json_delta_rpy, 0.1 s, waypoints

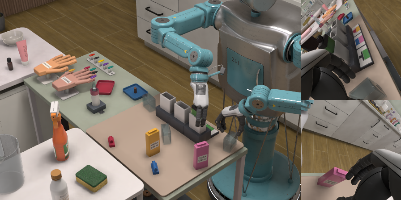R 526 124 180, 4 -4 -100, 69 73 0, 38, tips 15 20 124, 21 73 125, 4 73 125. L 411 173 96, -1 1 -100, -30 95 1, 46, tips 15 -16 124, 21 -77 125, 4 -77 126. Base. Camera 1556 1146 1279, -51 -64 -57, -77 63 -3

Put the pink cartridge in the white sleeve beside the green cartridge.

{"right": {"position": {"x": 20.6, "y": 24.5, "z": -11.9}, "rotation": {"roll": 1.3, "pitch": 1.1, "yaw": 13.1}, "thumb": {"thumb_x": 0.2, "thumb_y": -0.1, "thumb_z": 0.0}, "index": {"index_x": 0.0, "index_y": 0.1, "index_z": 0.0}, "middle": {"middle_x": 0.0, "middle_y": 0.1, "middle_z": 0.0}}, "left": {"position": {"x": 0.5, "y": 0.2, "z": 1.0}, "rotation": {"roll": -0.5, "pitch": 0.0, "yaw": -0.3}, "thumb": {"thumb_x": 0.2, "thumb_y": -0.1, "thumb_z": 0.0}, "index": {"index_x": -0.1, "index_y": 0.3, "index_z": 0.0}, "middle": {"middle_x": 0.0, "middle_y": 0.7, "middle_z": 0.0}}, "base": {"forward": 0.1, "left": -0.2, "turn_left": 0.0}}
